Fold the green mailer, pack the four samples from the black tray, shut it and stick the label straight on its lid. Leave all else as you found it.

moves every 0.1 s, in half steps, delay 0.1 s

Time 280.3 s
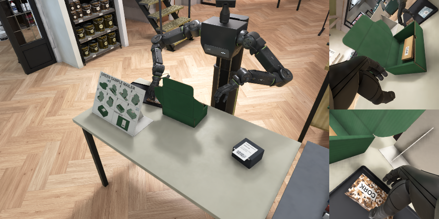C538 R472745597500600500457500410066t513500605i518579606m503579606r489579602l478579590e479681691 L575716540483597481598518505035t512485604i518437605m503437605r489436602l477434592e674696567

R504536503t500505500i500497500m500496500r500495500l499495501
R502522502l499495501
Rt500505500m500496500r500495500l500496500
Rt500504500i500497500m500495500r500495500l500499499
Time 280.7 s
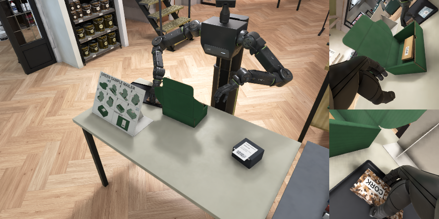C538 R472752597500600500457500410060t513504605i518576606m503576606r489575602l477572593e481684690 L575716540483597481598518505035t512485604i518437605m503437605r489436602l477434592e674696567

Rt500504500m500495500r500499500l499501499
Rt500499500m500495500r500501500l499502498
Ri500497500m500500499
hold
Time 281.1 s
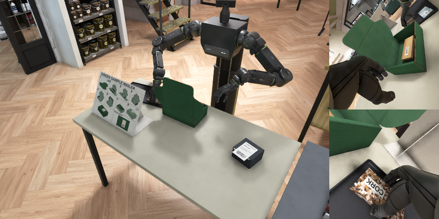C538 R472752597500600500457500410056t513505605i518574606m503573606r489574602l478569593e481684690 L575716540483597481598518505035t512485604i518437605m503437605r489436602l477434592e674696567

R502490500l499498499
R502476500t500507500i500499500m500498500r501499500l500501500
R502452500t501519499i500494500m500494500r501498500
R500434502t502530496i500487499m500491499r500496500
